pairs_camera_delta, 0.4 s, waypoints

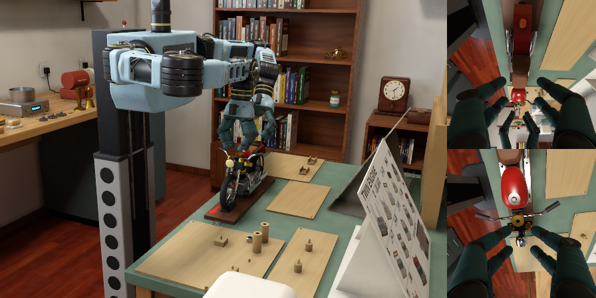R 37 -10 1294, -9 98 19, 87 17 -47, 30, tips 19 -23 131, 19 23 131, -19 23 131, -19 -23 131. L 105 -48 1445, -20 96 -22, 93 12 -34, 47, tips 19 31 131, 19 -31 131, -19 -30 131, -19 30 131. Base. Camera 1370, 2 -96 -29

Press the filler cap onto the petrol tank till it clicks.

R: position x=+8 y=+34 z=-84 rotation rx=+4.6 ry=-27.3 rz=-9.2 grip=-1 thumb thumb_x=+0 thumb_y=+0 thumb_z=-1 index index_x=+0 index_y=+1 index_z=+0 middle middle_x=+0 middle_y=+0 middle_z=+0 ring ring_x=+0 ring_y=+0 ring_z=+0 | L: position x=+48 y=-14 z=+79 rotation rx=+18.6 ry=+2.5 rz=-6.8 grip=-1 thumb thumb_x=+0 thumb_y=+0 thumb_z=+0 index index_x=+0 index_y=+0 index_z=+0 middle middle_x=+0 middle_y=+0 middle_z=+0 ring ring_x=+0 ring_y=+1 ring_z=+0 | base forward=+0 left=+0 turn_left=+0.0
